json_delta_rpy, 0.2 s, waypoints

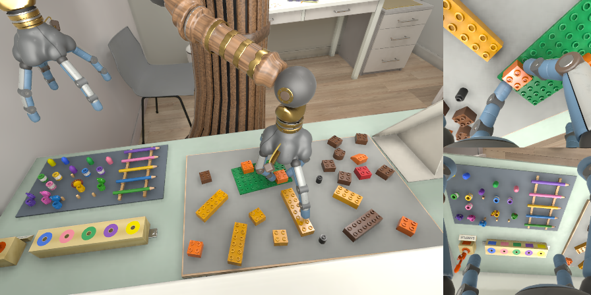R 586 -40 269, 0 0 -100, 0 100 0, 195, tips 0 -110 179, 109 0 179, 0 109 179, -109 0 179. L 386 504 45, 1 0 -100, 74 -67 1, 31, tips 0 26 178, 138 0 162, 0 -25 178, -140 0 161. Base. Camera 807 641 595, -55 -45 -71, -56 82 -9

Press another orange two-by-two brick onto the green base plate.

{"right": {"position": {"x": -0.1, "y": 0.1, "z": 0.0}}, "left": {"position": {"x": 4.2, "y": -1.1, "z": 17.2}, "rotation": {"roll": 0.0, "pitch": 0.1, "yaw": -0.5}, "grip": 0.27, "thumb": {"thumb_x": 0.0, "thumb_y": 12.0, "thumb_z": 0.0}, "index": {"index_x": 1.0, "index_y": 0.0, "index_z": 0.0}, "middle": {"middle_x": 0.0, "middle_y": -13.0, "middle_z": 0.0}, "ring": {"ring_x": -1.0, "ring_y": 0.0, "ring_z": 0.0}}, "base": {"forward": 0.0, "left": -0.1, "turn_left": 0.0}}
